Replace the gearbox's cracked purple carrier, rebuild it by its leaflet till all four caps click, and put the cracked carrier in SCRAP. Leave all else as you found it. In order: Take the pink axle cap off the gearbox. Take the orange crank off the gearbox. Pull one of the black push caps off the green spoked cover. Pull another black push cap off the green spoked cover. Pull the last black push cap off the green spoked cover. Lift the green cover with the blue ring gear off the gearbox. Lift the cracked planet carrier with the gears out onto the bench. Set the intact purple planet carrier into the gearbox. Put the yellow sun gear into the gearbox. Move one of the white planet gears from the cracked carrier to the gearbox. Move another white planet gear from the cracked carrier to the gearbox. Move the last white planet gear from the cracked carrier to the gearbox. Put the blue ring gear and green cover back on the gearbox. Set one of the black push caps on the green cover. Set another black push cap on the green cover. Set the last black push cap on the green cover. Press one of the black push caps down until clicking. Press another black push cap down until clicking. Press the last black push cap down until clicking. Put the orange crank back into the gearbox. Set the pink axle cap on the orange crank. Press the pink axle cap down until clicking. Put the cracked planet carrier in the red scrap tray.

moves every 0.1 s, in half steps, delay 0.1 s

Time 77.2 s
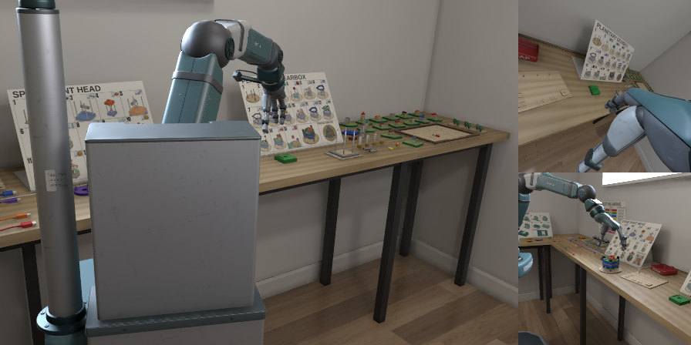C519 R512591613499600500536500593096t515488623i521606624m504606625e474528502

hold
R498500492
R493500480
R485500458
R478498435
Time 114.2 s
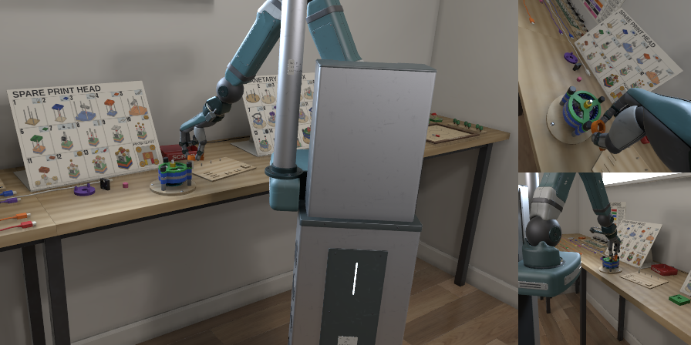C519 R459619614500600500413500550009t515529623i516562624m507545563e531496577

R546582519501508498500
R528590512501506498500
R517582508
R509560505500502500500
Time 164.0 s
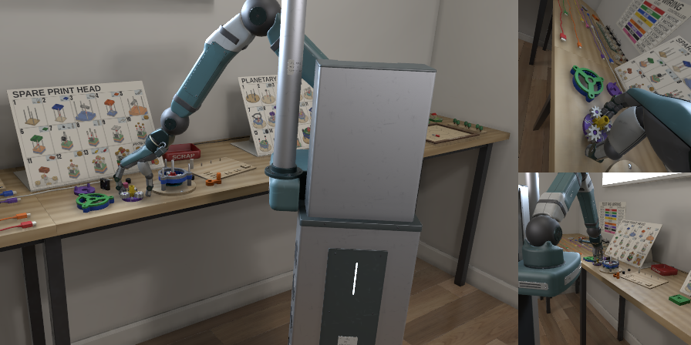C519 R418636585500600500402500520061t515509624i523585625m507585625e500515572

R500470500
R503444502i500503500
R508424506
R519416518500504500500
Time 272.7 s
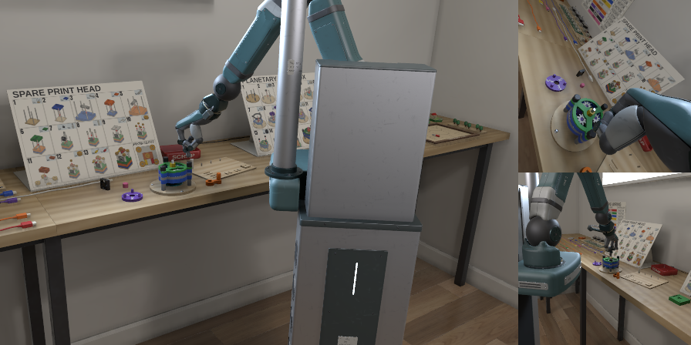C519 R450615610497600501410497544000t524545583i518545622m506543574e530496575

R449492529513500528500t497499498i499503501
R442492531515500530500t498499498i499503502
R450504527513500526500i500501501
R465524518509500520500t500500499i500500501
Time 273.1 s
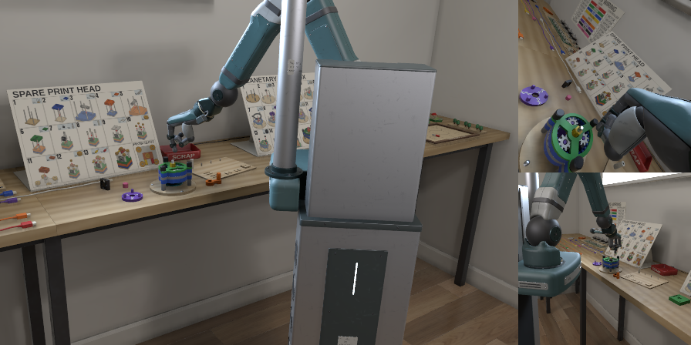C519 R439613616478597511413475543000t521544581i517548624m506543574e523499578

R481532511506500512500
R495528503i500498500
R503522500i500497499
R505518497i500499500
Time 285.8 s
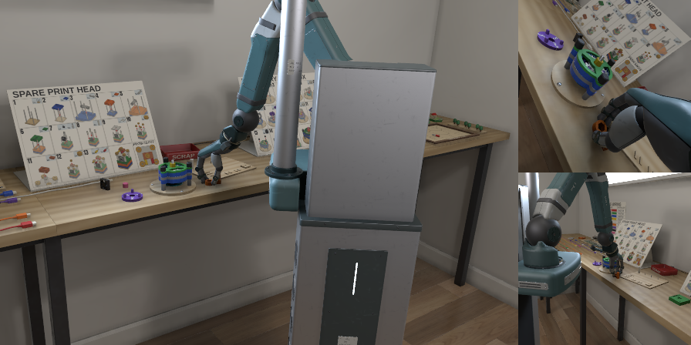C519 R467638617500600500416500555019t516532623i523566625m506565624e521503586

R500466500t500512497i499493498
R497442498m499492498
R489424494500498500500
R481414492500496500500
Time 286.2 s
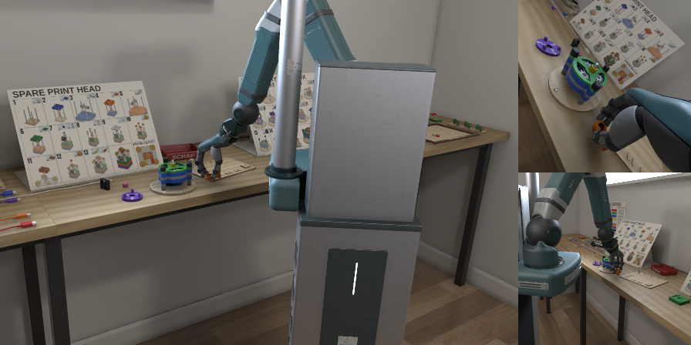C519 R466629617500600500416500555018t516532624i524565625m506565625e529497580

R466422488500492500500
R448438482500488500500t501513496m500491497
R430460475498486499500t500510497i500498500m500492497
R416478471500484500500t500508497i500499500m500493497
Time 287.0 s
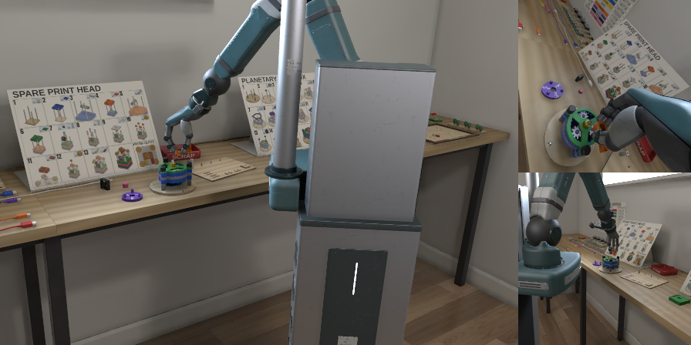C519 R442613608501600500408501540016t516533623i524563625m506565625e526498575

R491516495
R500510497
hold
hold
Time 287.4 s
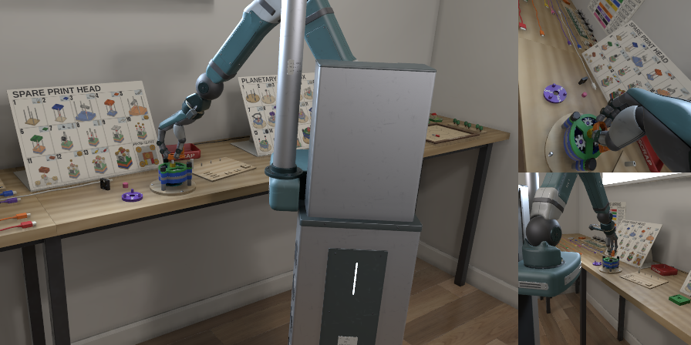C519 R440615608501600500408501539016t516533624i524562624m506565625e524499576

hold
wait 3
R501500498503496502500
R501502498506492505500
R504502495512488507500
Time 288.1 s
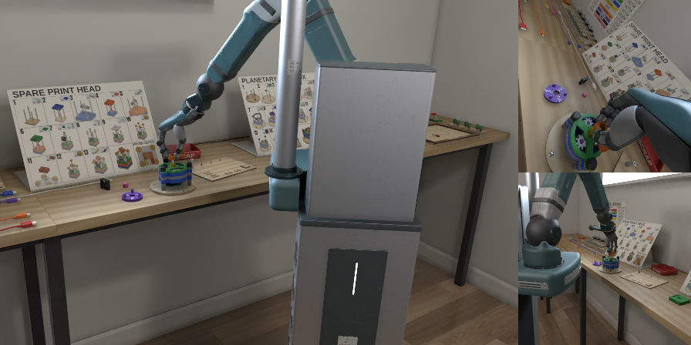C519 R440616607499600502407499538016t516533624i524562624m506565625e524498576

R503502492517484508500t499511496i499498500
R503504492517484508500
R505506494513488506500
R505512497508492503500
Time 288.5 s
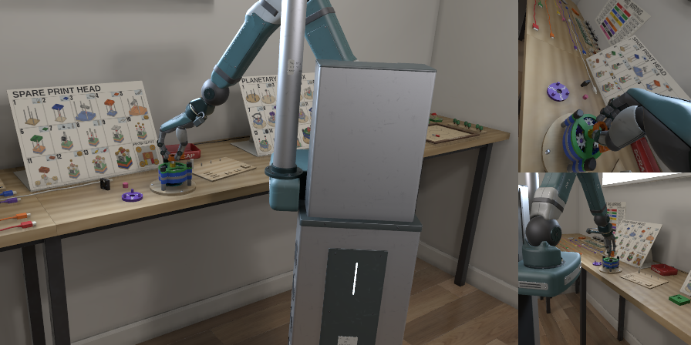C519 R441616607493599512404490527016t516533623i524562625m506565625e524498575

R504516498
Rt499511497m500491497
R500504500
hold
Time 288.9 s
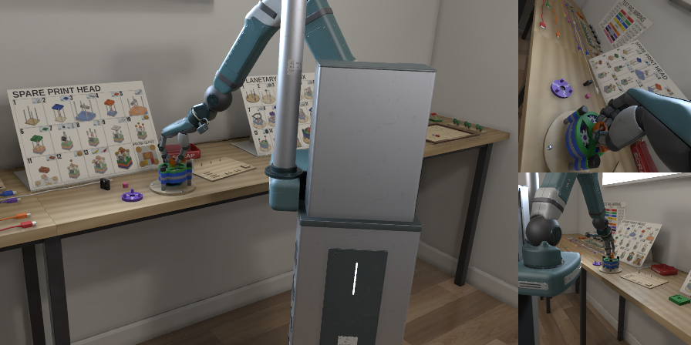C519 R441619606492599514404489525016t516533623i524562625m506565625e523499575

hold
hold
R502504501
R502506501
R502506501500500500500m500490496
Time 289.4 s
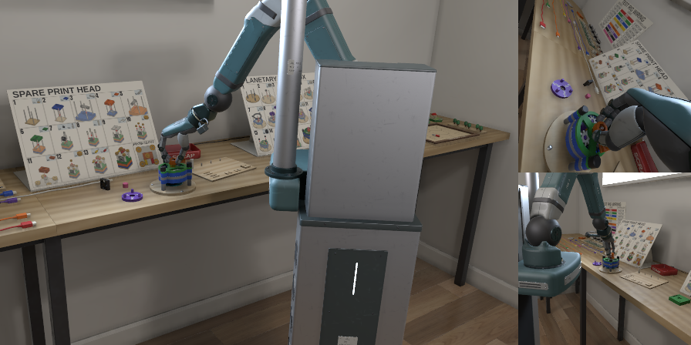C519 R441619606492599514404488525016t516533624i524562625m506565625e523499576

R500506500t499512496m500489495
R500506500500500500500
R497506500
R497506500t499513496m500490496
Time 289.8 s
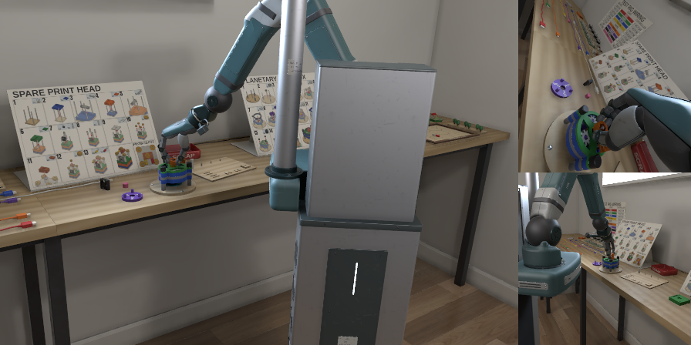C519 R441619606491599514404488525015t516533624i523562625m506564625e522499576

R497506500
R496506502
hold
R498506503
hold
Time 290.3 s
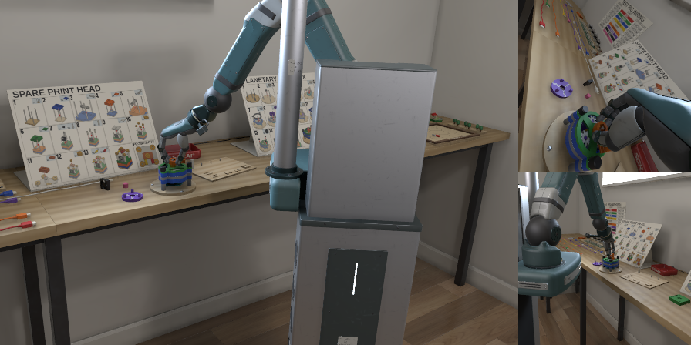C519 R441619606491599514404488525016t516532624i523561625m506563624e522499576

R499506504498502499500
R498506506497504498500
R496506505496504499500
R498506503494504498500
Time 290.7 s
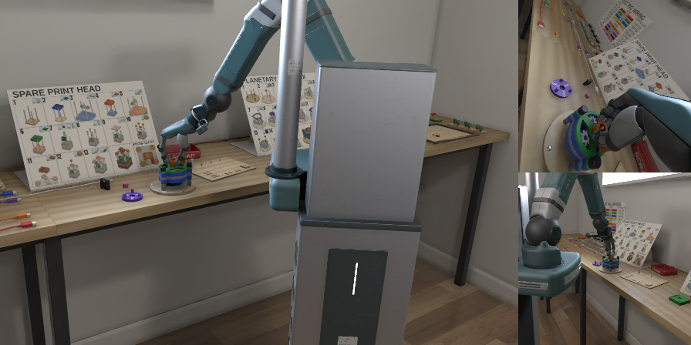C519 R441619607492599513404489527016t516532624i523561625m506563624e522500576

R498506503495504496500t498514495i500499500m500492497
R498506503494506498500
R498508503492506497500
R498508503494506495500
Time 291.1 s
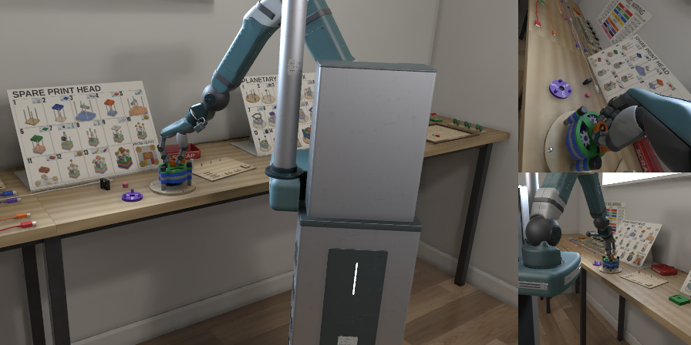C519 R441619607494599509405492530016t515532624i524562625m506563624e522500576

hold
hold
hold
R499504502
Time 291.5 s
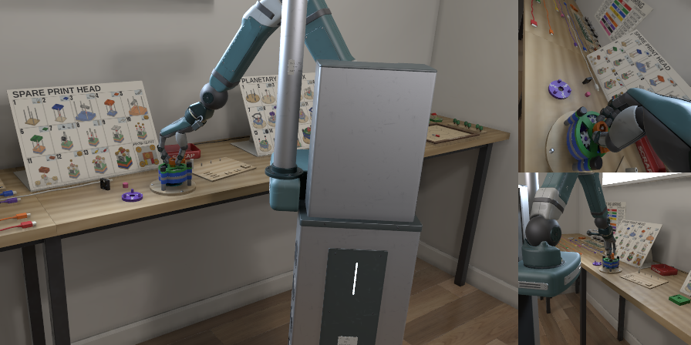C519 R441619607496600507405494532016t515532623i524561625m506563624e522500576

R499498502
R499494502
R499492502
hold
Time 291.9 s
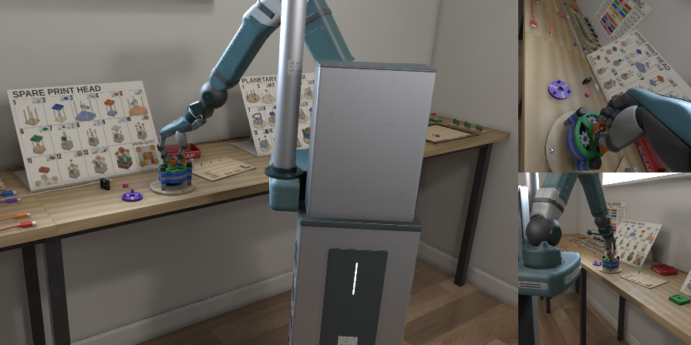C519 R440618607496600507405494532016t515532623i524562625m506564624e523499576

hold
hold
R503500500500502503500
R504500498501502506500
R506502499500504510500
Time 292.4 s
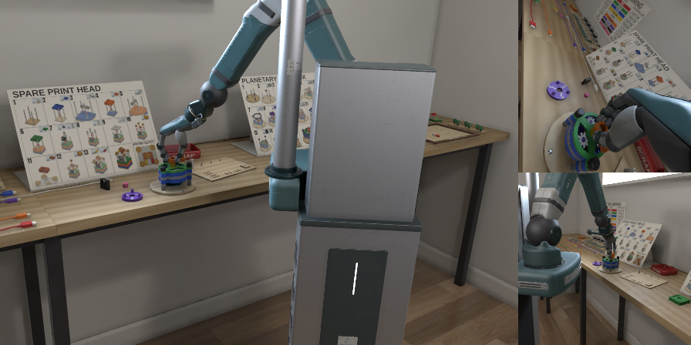C519 R441618607495600507406493533016t515532623i524562625m506564624e523499576

R506502499500506513500t500514496
R506502499501504511500
R504502498501502508500
R503500500499502504500
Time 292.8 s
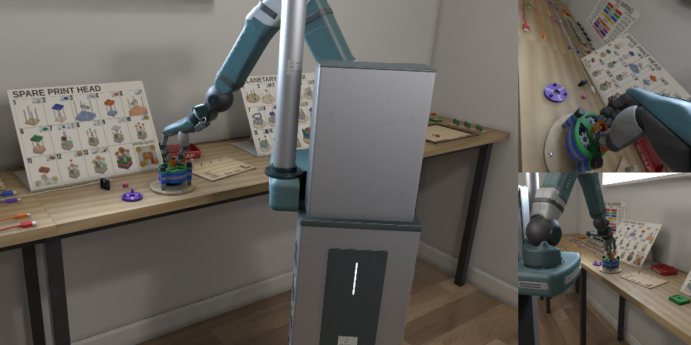C519 R441618607487599508408485535016t515533623i524562625m506565625e523499576

hold
R500500500
hold
hold
hold
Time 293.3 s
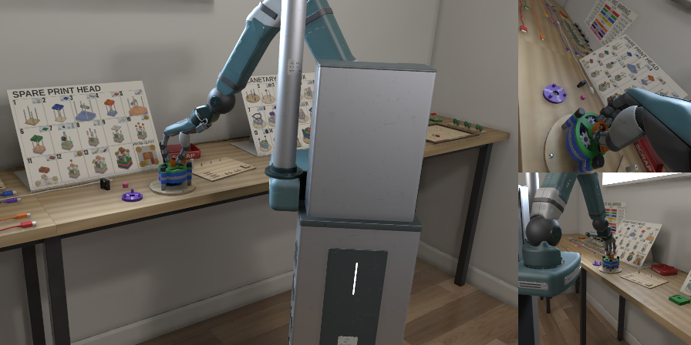C519 R441619607486599508408484536016t515533623i524562625m506565625e523499576

R502504501
R502508501
R502506501
R502504501
R500506500
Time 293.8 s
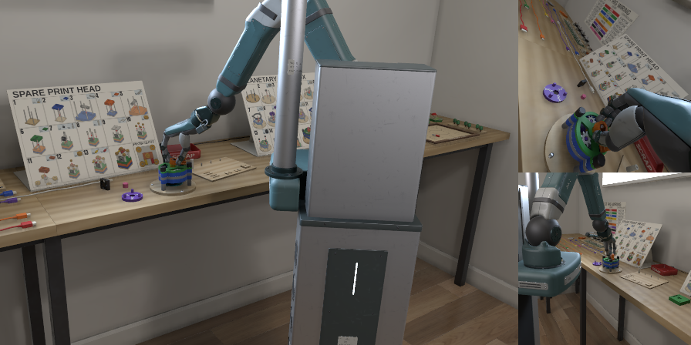C519 R442619607486599508408484536016t515533623i524562625m506565625e523499576

R498506499t501514495i499498499m500490496
R497504498
R494504498
hold
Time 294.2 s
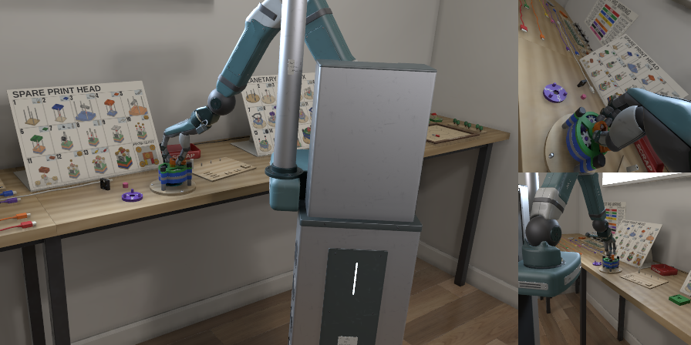C519 R441619607486599508408484536016t515533623i523562625m506564624e522499576

R496504499
R496504502
hold
R498504503
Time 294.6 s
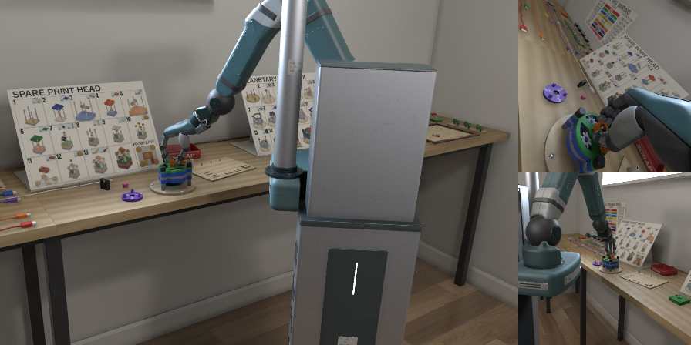C519 R441619607486599508408484536016t515532623i523562625m506564624e522500576

R498504503500500497500
R496506502498500496500
R496506502497502495500
R497506500497502495500
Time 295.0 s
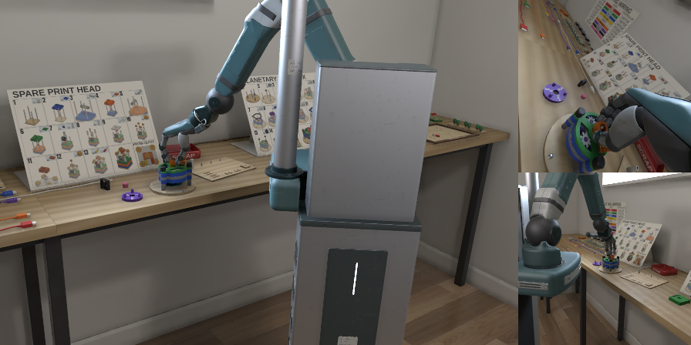C519 R441619607488599507408486537016t515532623i523562624m506564624e522500576

R497506500497500495500
R497506500497500495500
R497506500497502495500
hold
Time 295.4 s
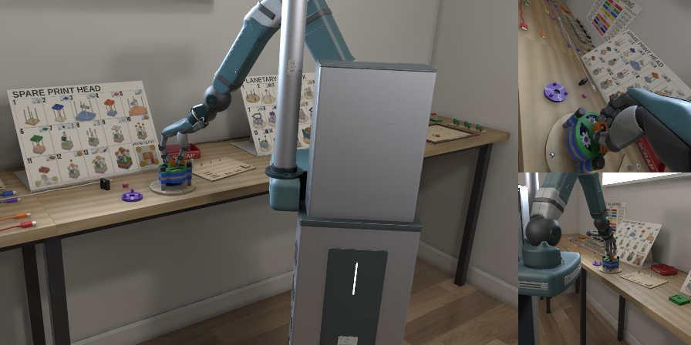C519 R441619607492600505408491538016t515532623i523562624m506564624e522500576

hold
hold
R500502500
R500498500
R497496500
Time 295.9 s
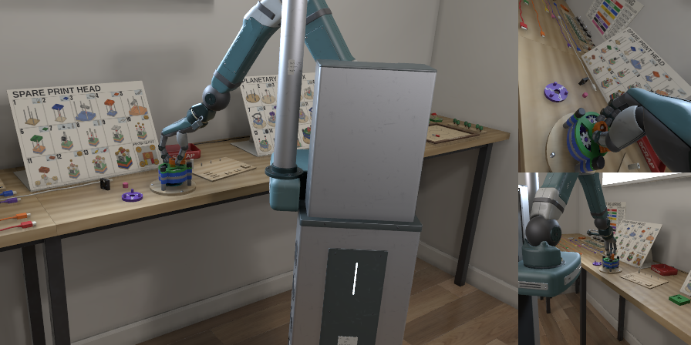C519 R441619607492600504408492538016t515532623i523562625m506564624e522499576

R497492500
hold
hold
hold
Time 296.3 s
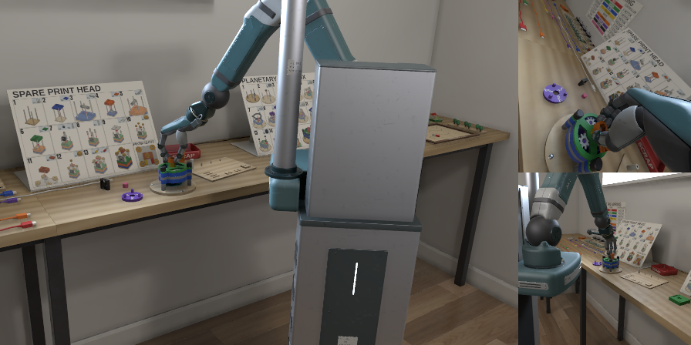C519 R440618607493600504408492538016t516533623i523562625m506564624e523499576

R501500498501496498500
R501500498504494498500
R501500498507490498500
R502500497508488496500
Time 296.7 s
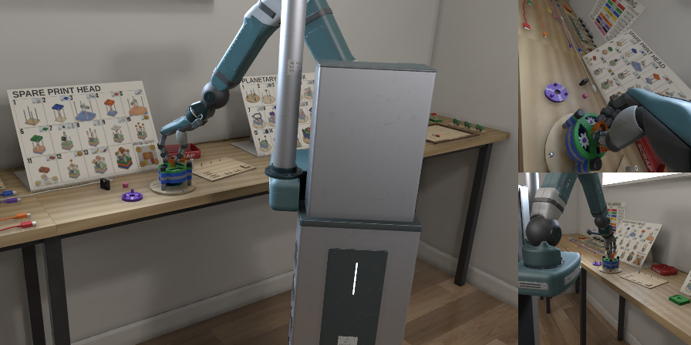C519 R441618607494600507406492534016t516533623i523562625m506564624e523499576

R501500496511486496500
R501502496510486497500
R500502497510488497500
R500500497510488497500
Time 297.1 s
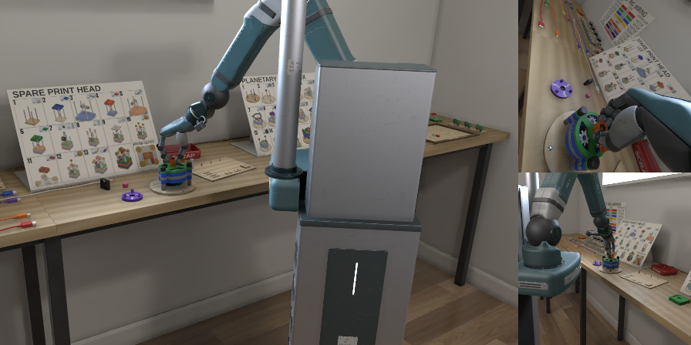C519 R441619606495599513403492524016t516533623i523562625m506564624e523499575

R501500496510486497500
R501502496510486497500
R500502497508490496500
R501500498505492497500
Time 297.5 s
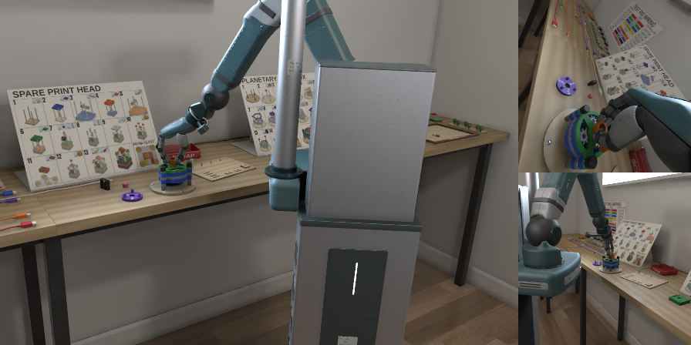C519 R441619606496598520401493515016t516533623i523562625m506564624e523499575

hold
hold
hold
R500506500
R501510498
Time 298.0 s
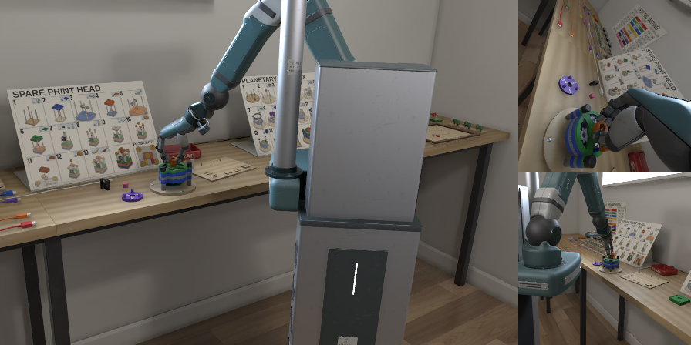C519 R441619606496598521401493513016t516533623i523562625m506564624e522499575

R503508500
R502506501
hold
R499506502
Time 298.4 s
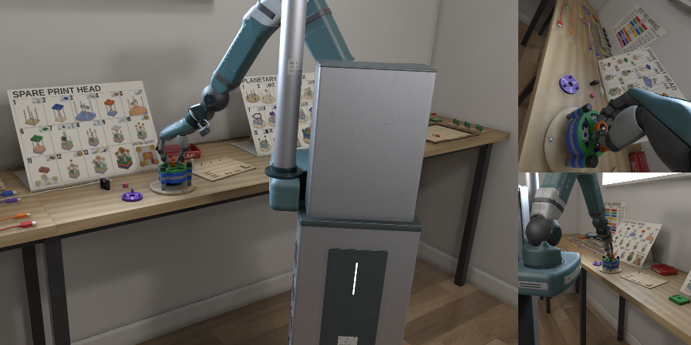C519 R441620606496598521401493513016t516533623i523562625m506564624e522499575

R496504502
R496504502
R496506502
R498506503
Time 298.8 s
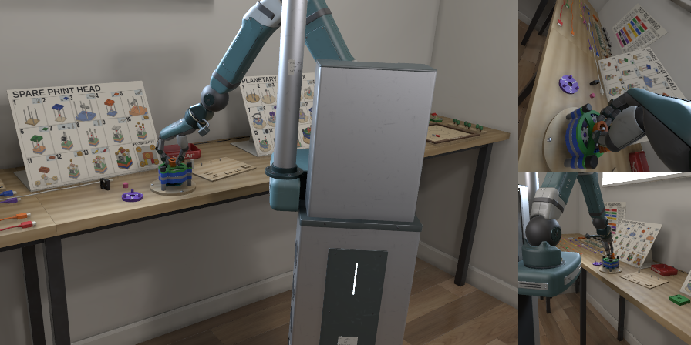C519 R441620606496598521401493513016t516532623i523562625m506563624e522500575

hold
R499504504500502500500
R501504506497504500500
R499504504496506499500
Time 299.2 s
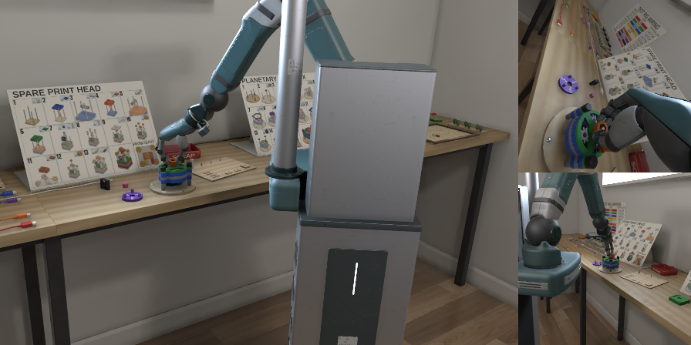C519 R441620607496598521401493514016t516532623i523562625m506564624e521500576

R499500502494506498500
R499500502493508499500t499514496i500499500
R499500502493510499500t499510497m500493498
R499500502493510499500
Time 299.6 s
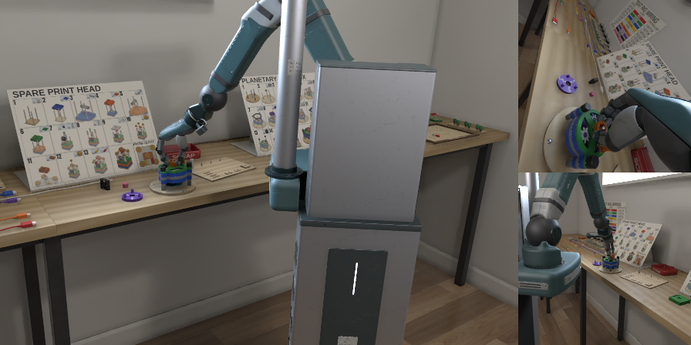C519 R441620607498599516402495519016t516532623i523563625m506564624e521500576

R499500502492510501500t499511497
R500500500493510499500
R500500500496506499500m499492497
hold
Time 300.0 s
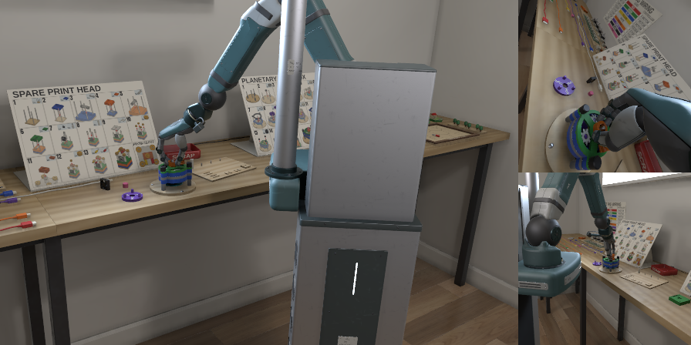C519 R441620607499599511404496526016t516533623i523563625m507565625e521500576

hold
R500500500500500500500
R500500500497502500500
R499500502496506499500
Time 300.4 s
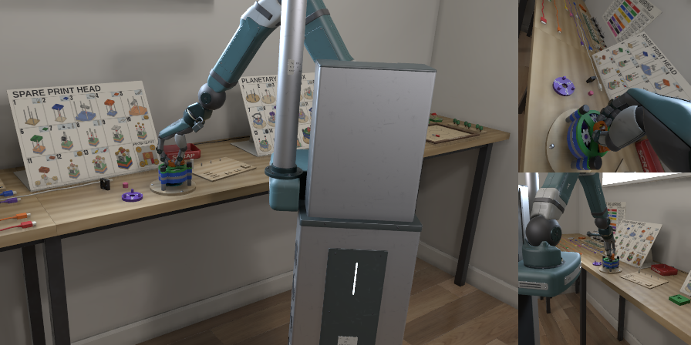C519 R441621607499599510404496527016t516533623i523563625m506565625e521500576

R500500503494508501500
R500500503493508499500
R500498500493508499500
R500498500493510499500
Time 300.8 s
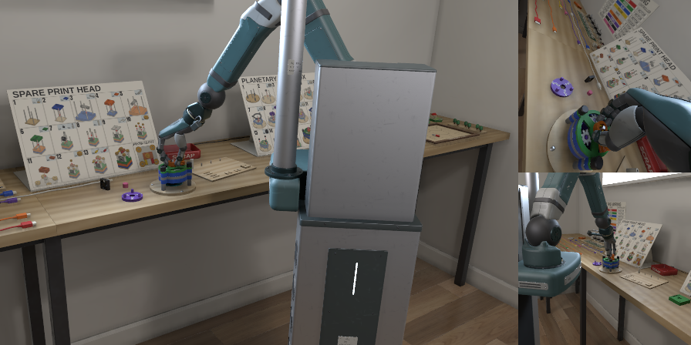C519 R440621607500600506405498532016t516533624i523563625m506564625e521500577

R499498502493510499500
R500500503494508501500
R499504502496506502500
R500508500497504500500
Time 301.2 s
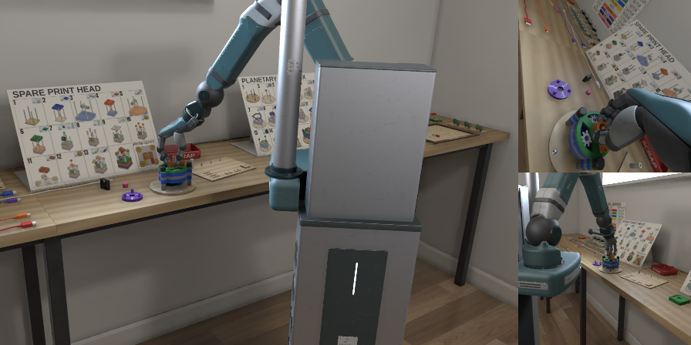C519 R440620607500600501408500538016t516533624i523563625m506564625e521500577

hold
hold
hold
hold
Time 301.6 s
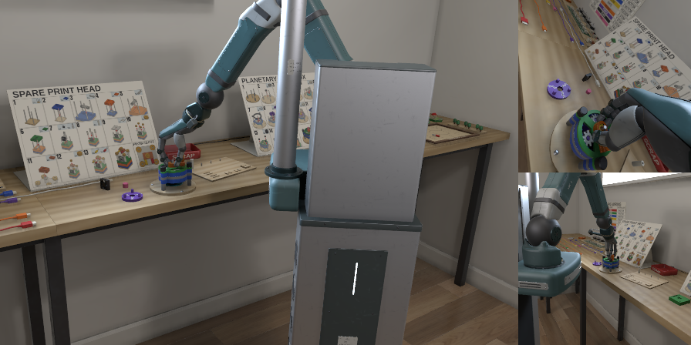C519 R440621607500600500408500539016t516533624i523563625m506564625e520501577

Rt499508498i500499500m500494498
Rt500502500i500499500m500499500
Rt500498500i500502500m500502500
Rt500497500i500504500m500504500
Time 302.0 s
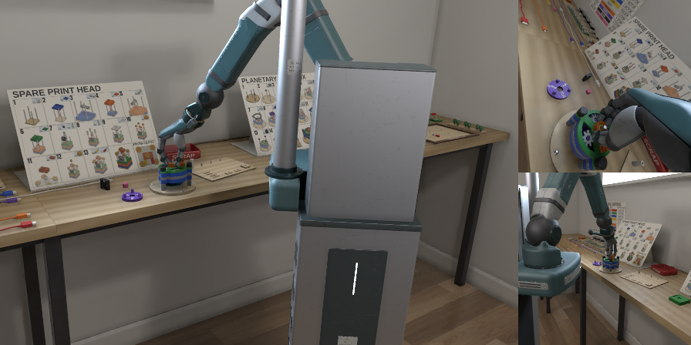C519 R440621607500600500408500539018t516531624i524563625m506565625e520501577

Rt500496500i500505500m500504500
hold
Rt500496500i500503500m500501500
Rt500496500
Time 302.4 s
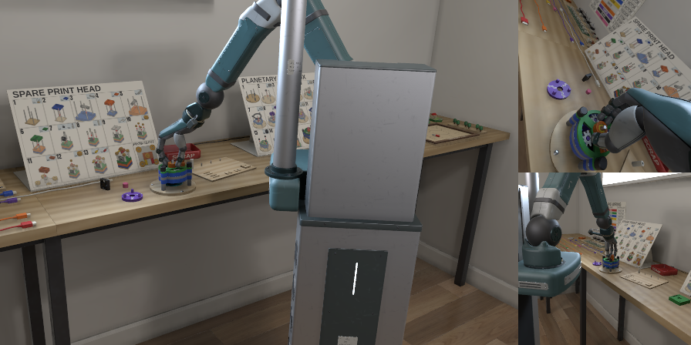C519 R440621607500600500408500539026t516528624i524568625m506569625e520501577

hold
Rt499498500i500501500m500501500
R500498500
R500486500
R500474500
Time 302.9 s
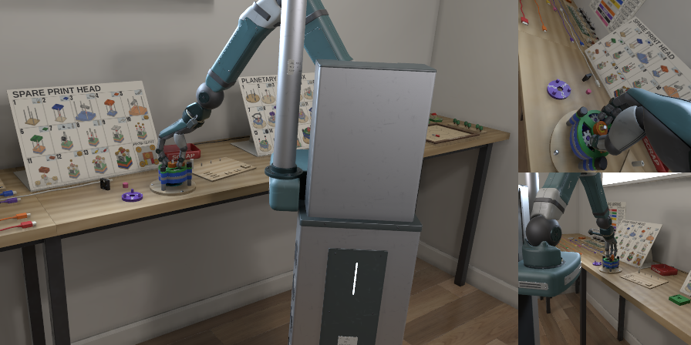C519 R440621607500600500408500539030t515525624i524570625m506570625e521500577

R502470501
R502474501
R500484500
hold
